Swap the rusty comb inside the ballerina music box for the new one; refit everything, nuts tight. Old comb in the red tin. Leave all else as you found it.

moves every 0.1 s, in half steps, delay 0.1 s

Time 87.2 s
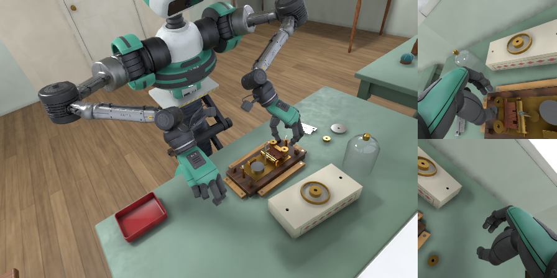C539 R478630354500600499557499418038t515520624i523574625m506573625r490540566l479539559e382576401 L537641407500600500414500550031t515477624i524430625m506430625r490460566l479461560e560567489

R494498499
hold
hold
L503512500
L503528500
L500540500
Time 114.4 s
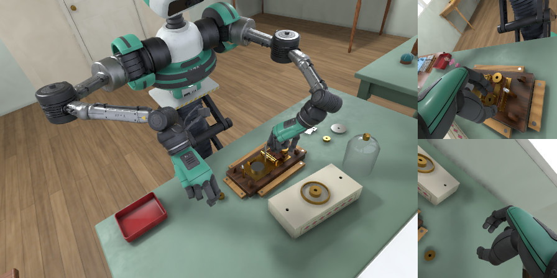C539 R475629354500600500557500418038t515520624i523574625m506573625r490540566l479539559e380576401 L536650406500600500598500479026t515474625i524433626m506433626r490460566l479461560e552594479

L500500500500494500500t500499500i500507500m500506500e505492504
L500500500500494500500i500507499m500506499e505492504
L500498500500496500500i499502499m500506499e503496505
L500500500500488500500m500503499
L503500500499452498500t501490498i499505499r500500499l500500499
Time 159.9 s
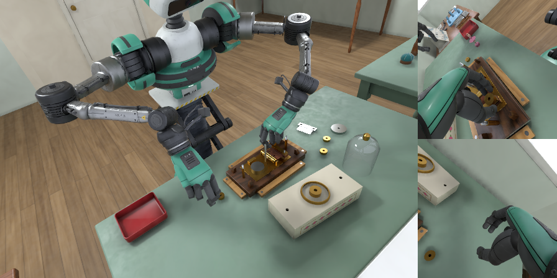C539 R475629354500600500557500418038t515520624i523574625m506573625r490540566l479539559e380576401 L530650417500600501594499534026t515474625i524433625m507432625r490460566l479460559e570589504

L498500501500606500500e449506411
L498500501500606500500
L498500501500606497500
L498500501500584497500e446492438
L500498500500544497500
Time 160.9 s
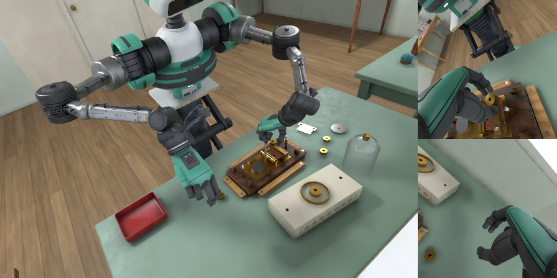C539 R475629354500600500557500418038t515520624i523574625m506573625r490540566l479539559e380576401 L529650417500600500576500435027t515474624i524433625m507432625r490460566l479461559e553590479

L501500502500496500500t501500500i500504500m500505500
L500500500500496500500i500504500m500505500
L500500500500494500500i500504500m500505500
Li500504500m500503500
L500500500499472498500i500504500m500500499
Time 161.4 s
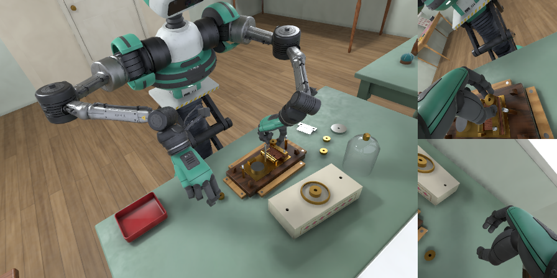C539 R475629354500600500557500418038t515520624i523574625m506573625r490540566l479539559e380576401 L529650417500600500579500438020t515475624i524439625m507439626r490460566l479461559e554590480

L502500499499430498500t500495499i500501499m500503498
L504500499500398500500t500489497i499504498m499506497r500500497l500499498e560500575
L504498499500386500500t501483495i498507497m499510496l501500497
L502498499500384500500t502485496r500500497l501499497
L502498499498384501500i498508497r500500497l501499498e548482596
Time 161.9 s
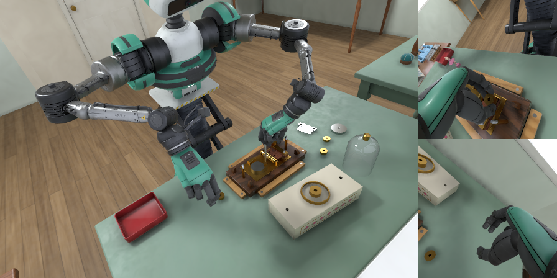C539 R475629354500600500557500418038t515520624i523574625m506573625r490540566l479539559e380576401 L529651417501600501600499506016t515471623i524440625m506439625r490460564l479461557e564591493

L503498500498390501500m500510496r500500497l500500498
L503498500498400501500r500500497l500500498
L503498500497410500500r500500497l500500498e515460546
L504498502499416498500
L502498503500420500500r500499497l500499498e505472521
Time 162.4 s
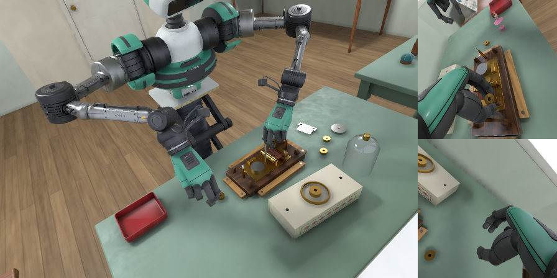C539 R475629354500600500557500418038t515520624i523574625m506573625r490540566l479539559e380576401 L530651417500600501557499582016t516471623i524440625m506440625r490460559l479460554e572584511

L502500503500422500500e504510517
L501500504500416500500e502544506
L502500503499406498500t501487497r500499499l500499499
L502500503499396498500
L502498503499388498500
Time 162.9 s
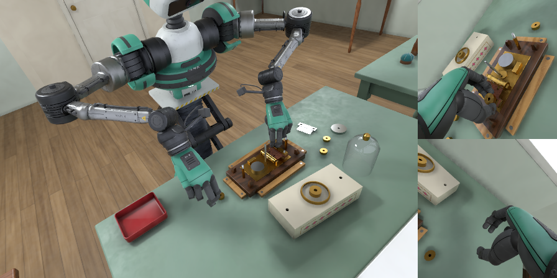C539 R475629354500600500557500418038t515520624i523574625m506573625r490540566l479539559e380576401 L530651417499600501484499599016t516470624i524439625m506440625r490459557l478459552e573587513

L502500503499386498500r499499499
L502500503500386497500e458516410
L500498503502412499500
L500498503500458497500
Le495496489
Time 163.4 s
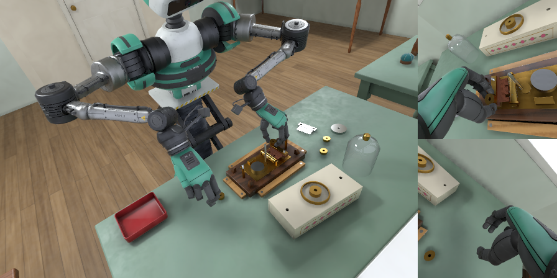C539 R475629354500600500557500418038t515520624i523574625m506573625r490540566l479539559e380576401 L530650417499600500413499550016t516471624i524440625m506440625r490458556l478458551e565592495

L500498503502500499500
hold
L500498500500500500500t499486496
hold
hold
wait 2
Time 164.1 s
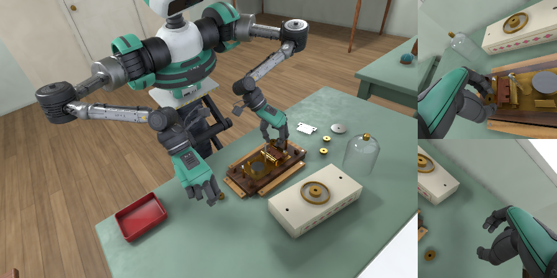C539 R475629354500600500557500418038t515520624i523574625m506573625r490540566l479539559e380576401 L530650417500600500413500549016t516471624i524440625m506440625r490458556l478458551e564591494

L500500503500502500500t499492498i499504499m500505498
L500500503500504500500t500499500i500501500m500501500
L500500503500508500500t500501500i500499500m500499500
L498500501500514500500t500502500i500499500m500499500
L500500500500534500500t500502500i500498500m500498500
L500498500500556500500t500503500i500498500m500498500
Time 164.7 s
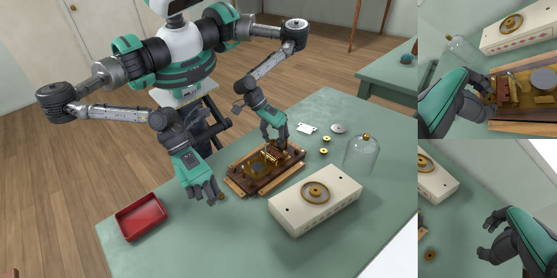C539 R475629354500600500557500418038t515520624i523574625m506573625r490540566l479539559e380576401 L530651417500600500417500556020t516473624i524437625m506438626r490458556l478458551e565591495

L500498500500580500500i500497500m500497500e529484562
L500498500500596500500t500501500m500497500r500501501l500501501
L500498500500604500500t499499500i500498500m500496500r501503503l500500503
L500500500498604501500i500498500r500501506l501502505e519484558
L500498500500596503500r500501505l501501503e511472536
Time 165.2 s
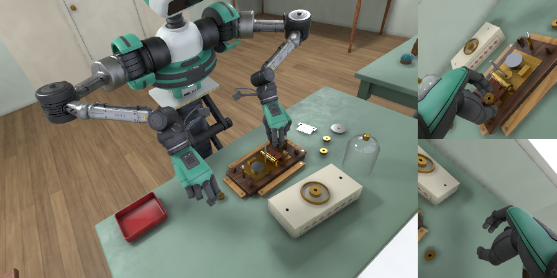C539 R475629354500600500557500418038t515520624i523574625m506573625r490540566l479539559e380576401 L530651417500600501481499598026t516475624i524434625m506433626r490460558l478459553e572588510

L500498500500588503500l501502504
L500496497498582501500r500500502
L499500498498580501500r500500502
L499498498500582503500r500500502l500500502e494514477
L500498500501590502500r500500502
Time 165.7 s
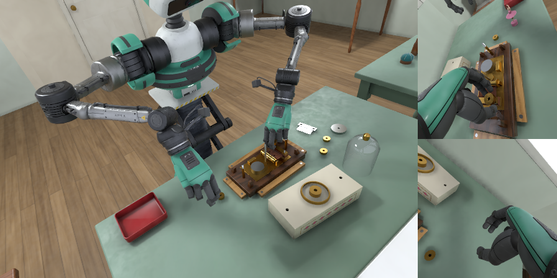C539 R475629354500600500557500418038t515520624i523574625m506573625r490540566l479539559e380576401 L530650417500600501555499584026t515474624i524433625m506432626r490460564l479461558e573585514

L499498498500600500500r500500502
L497500500500604500500e472524429
L497500500498606501500
L498498501500606500500
L497500502500606500500e446502410
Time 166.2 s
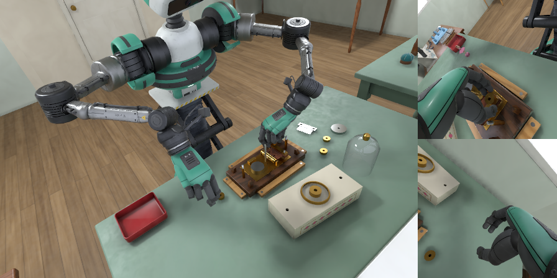C539 R475629354500600500557500418038t515520624i523574625m506573625r490540566l479539559e380576401 L530650417500600500600500510026t515474624i524433625m506432626r490460566l478461559e567591499

L498498501500606500500
L501498502502604499500
L500500503500572497500
L500500500500532497500
hold
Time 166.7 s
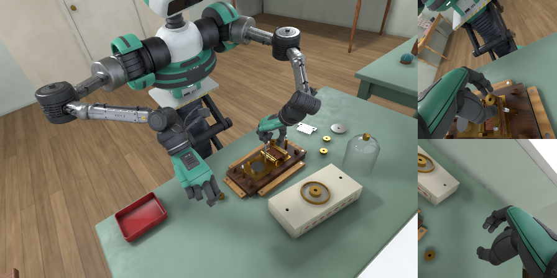C539 R475629354500600500557500418038t515520624i523574625m506573625r490540566l479539559e380576401 L529650417500600500577500436027t515475624i524433625m506432626r490460566l479461559e554592480

L501500502
Lt500498500i500502500m500503499
Lt500495500i500505500m500506499
L500500500500496500500m500506500
L500500500500494500500t500501500i500505500m500505500
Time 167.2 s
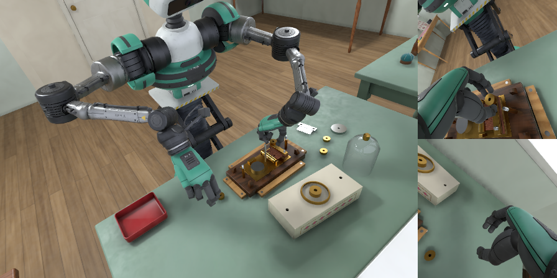C539 R475629354500600500557500418038t515520624i523574625m506573625r490540566l479539559e380576401 L529650417500600500576500435022t515473625i524436625m506437625r490460566l479461559e553592479

L500500503500494500500i500505500m500505500
L500500503500496500500t500501500i500505500m500500499
L500500500500492500500i499506500m500499500
L502500499500460500500t500493499i499502499m500503499e526494526
L502500499499418498500t501487497i499504498m499507498r500499498l500499498
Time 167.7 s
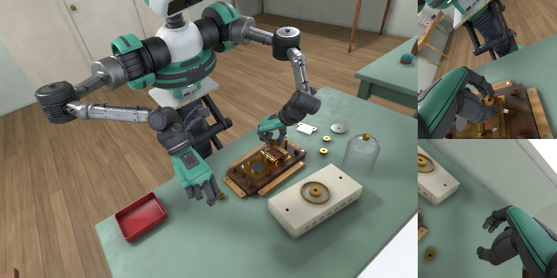C539 R475629354500600500557500418038t515520624i523574625m506573625r490540566l479539559e380576401 L529650417500600500581500442020t515475625i524441626m507438625r490460566l479461559e554592480

L502498499499394498500t501484496i498506497m499508497r500500497l501500497
L502498499500386500500t502485496i498508497m499509497r500500497l501499497e561498597
L502498499498384501500t502484495i498509497m500509496r500500497l501499498
L503498500498384501500r500500497l501500498e545478595
L503498500498394501500m500509496r500500497l500500498
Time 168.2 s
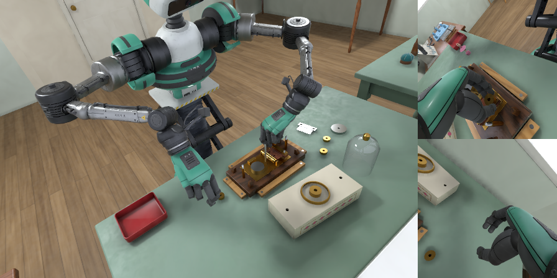C539 R475629354500600500557500418038t515520624i523574625m506573625r490540566l479539559e380576401 L529650417501600501595499533016t515471624i524441625m506440625r490460562l479460556e568591500

L503498500498404501500r500500497l500500498
L503498500499410498500
L503498500499416498500m500510496r500499497l500499498
L501500502500420500500
L501500502498418501500e501510509
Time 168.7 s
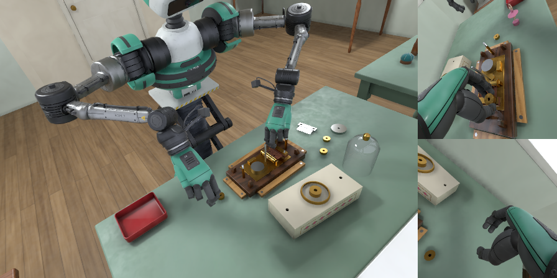C539 R475629354500600500557500418038t515520624i523574625m506573625r490540566l479539559e380576401 L530650417500600501540499591016t515471624i524441626m506439625r490459558l479459553e573583513

L502498503499414498500r500499499l500499499
L502496503499408498500
L501496502499400498500
L501494502499392498500t501486496i498510496r499499499l500500499e478514435
L500494503499386498500
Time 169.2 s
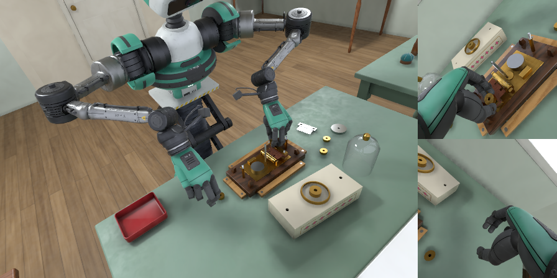C539 R475629354500600500557500418038t515520624i523574625m506573625r490540566l479539559e380576401 L530650417499600500461499592016t516470624i524440626m507439626r490458557l478458551e572586510

L500494503500388497500e458514410
L500496503500422497500
L500496503500466497500
L501498502502492499500
hold
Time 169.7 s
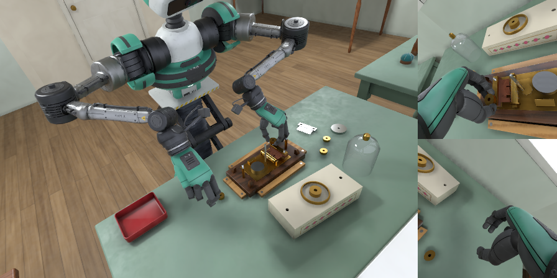C539 R475629354500600500557500418038t515520624i523574625m506573625r490540566l479539559e380576401 L530649417500600499413500549016t516472624i524441625m507440625r490458556l478458551e565590494

hold
Rt500498501i500503501m500498499 L497498500500500500500
Rt500489502i498513502m499485490
Rt500478501i495523501m499473471
Rt500473498i494526498m500476460 L501500502
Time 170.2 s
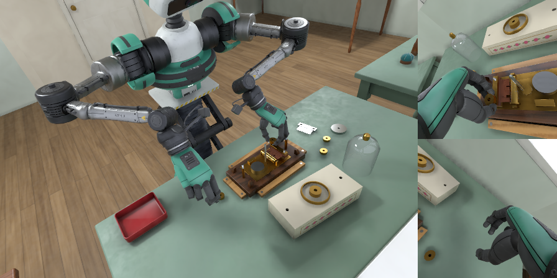C539 R475629354500600500557500418044t515513626i522583627m505562619r490540566l479539559e380576401 L530649417499600500413500549016t516472624i524441625m507440625r490458556l478458551e564590494

Rt501479497i494518496m501487466
Rm501497482
Rm501498492
Rm500500495
hold
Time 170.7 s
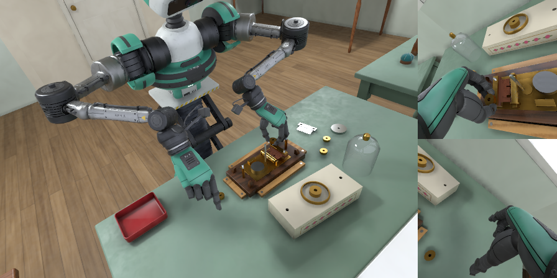C539 R475629354500600500557500418069t515488623i515602625m506543577r490540566l479539559e380576401 L530649417499600500413500549016t516472624i524441625m507440625r490458556l478458551e565590494

Rt500501500i500499500m500501498 L500498500
Rt500504501i500496500 L500490500
R501500502t500507501 L500480500
R512502514t500508502i499500500 L500470500
R527504528t499503500i499507498 L500462500e503478500
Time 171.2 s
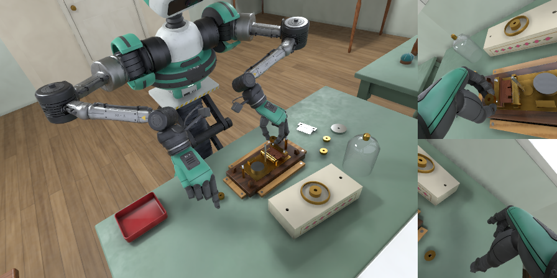C539 R476629354500600500557500418060t516494624i515594627m506544574r490540566l479539559e380576401 L530647417499600500413500549016t516472624i524441625m507440625r490458556l478458551e565589494

R548508547t500502500i500503499 L515460504500508500500
R565512564t500512501i501492501m500500498r500500498l500500499 L534464510500518500500t500484496i498508498r500499500
R574514573t500501500i500502499m500500499r500500501l500500501 L562480518500528500500
R579514577t500506501i500502500r499500500l501500500e568492481 L582498523500534500500
R579514577t500494499i500512497m500500501r500500501l500500501e574488484 L591516524500538500500
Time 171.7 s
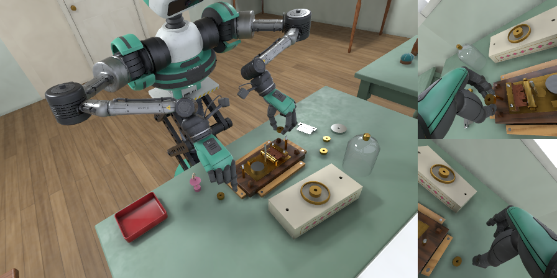C539 R490632368500600500557500418051t515501625i515591628m506544573r490540566l479539559e389576398 L539639420500600500421500561016t515472624i524442625m507440625r490457556l478458551e569584502

R576514576t500498500i500505499e577492487 L591526524500538500500
R575516575t500509500i500493501m500500499r500500498l500500499e579498491 L582542523500538500500
R575514575t500498500i500499500m500500501r500499500l501500500e584500494 L573558520500538500500
R575514575t500508500i500492501m500500499r500500499l500500499e588504499 L554568514500536500500
R578514575t500492499i500505498m500500501r500500501l500500501e592504506 L531572510500532500500
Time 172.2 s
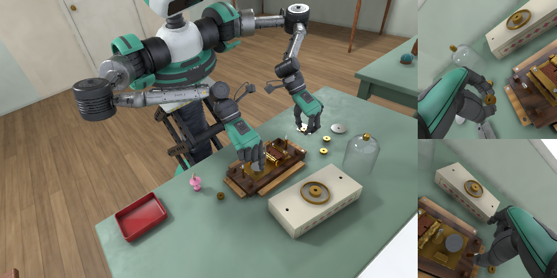C539 R510636388500600500557500418051t515502625i515593627m506543574r490540565l479539559e410574395 L560650425500600501446499584016t514472624i524442625m507440625r490457556l478458551e575587525

R576514573499500498500e591506511 L512560504497522500500
R572514574e588506516 L504546502498510501500
R565512567e584508522 L500524500
R558510557e569506522 L500506500500500500500t502484495m499510495
R543508543 L498500501
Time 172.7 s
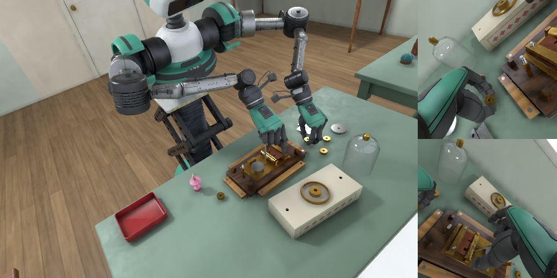C539 R529640407500600500557500418059t515497625i515597625m506544574r490540566l479539560e433575398 L563662426499600500458499591016t514472624i524442625m507440625r490457556l478458551e574591528

R528506529
R516502516
hold
hold
L500498500
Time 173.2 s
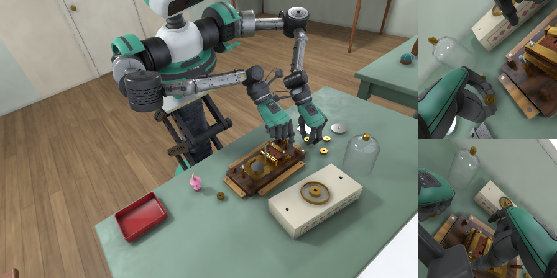C539 R534641412500600500557500418059t515496624i515597625m506544574r490540566l479539560e441577402 L563662426499600500458499591016t515472624i524442625m506441625r490457556l478458551e574591528

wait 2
L500500500
L500504500
L500508500
L500508500
L498508501
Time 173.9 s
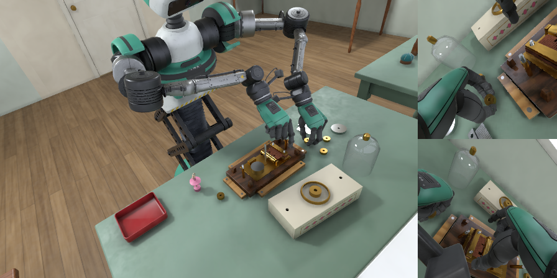C539 R534641412500600500557500418059t515496624i515597625m506544574r490540566l479539560e441577402 L563663426499600500458499591016t515472624i524442625m506441625r490457556l478458551e574591528

L498508501
L500498500
hold
hold
hold
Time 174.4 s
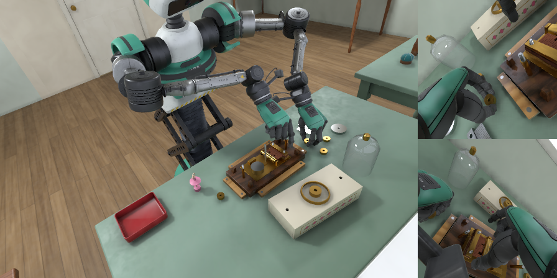C539 R534641412500600500557500418059t515496624i515597625m506544574r490540566l479539560e441577402 L563664426499600500458499591016t515472624i524442625m506441625r490457556l478458551e574591528

L498500501
hold
Lm500508496
Lt501493499i499503499m500504499
Lt500501500i500499500m499500500
Lm500499500
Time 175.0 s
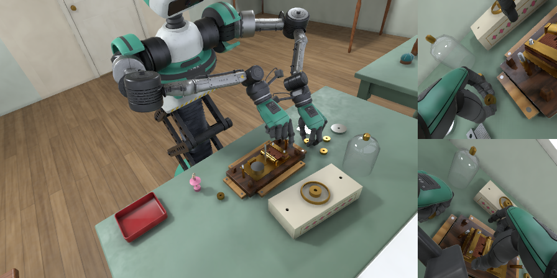C539 R534641412500600500557500418059t515496624i515597625m506544574r490540566l479539560e441577402 L563664426499600500458499591016t515472624i524442625m506440625r490457556l478458551e574591528

Lt500501500i500498500m500498500
Lt500501500i500497500m500498500
Lt500503500i500496500m500497500
L500496500500510500500t500505500i500490500m500494500r500500503l500501501
L500492500500526500500i500490500m501494500r500501504l501502505
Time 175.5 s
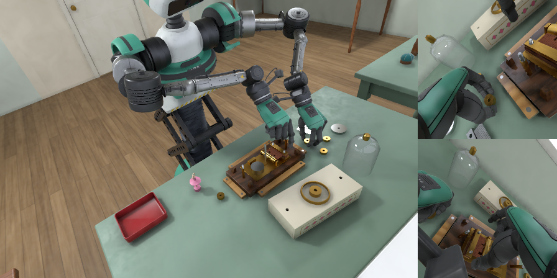C539 R534641412500600500557500418059t515496624i515597625m506544574r490540566l479539560e441577402 L563664426499600500458499591022t515475624i524438625m505437625r490457556l478458551e574591528

L500486500499536498500t500501500i500494500r501504505l501501504
L500484500500540500500t500497500i500499500r500502505l501502504
L500480500500540500500i500502500r500500504l501501505
L500476500500540500500r500499503
L510468507500536500500r500500502l500500502
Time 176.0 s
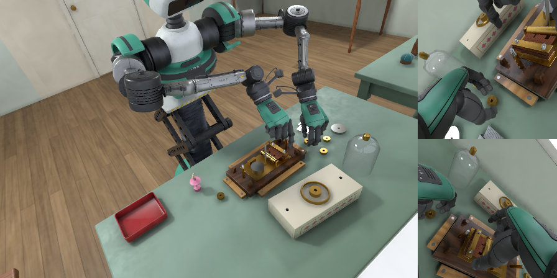C539 R534641412500600500557500418059t515496624i515597625m506544574r490540566l479539560e441577402 L563660426500600501487499599030t515476624i524430625m506431625r490460563l479461557e575589530

L524456517500530500500r500500502l500500501
L542448532500510500500r500501501
L556442541500486500500
L565440547500468500500e494478558
L572440550500462500500e492480555
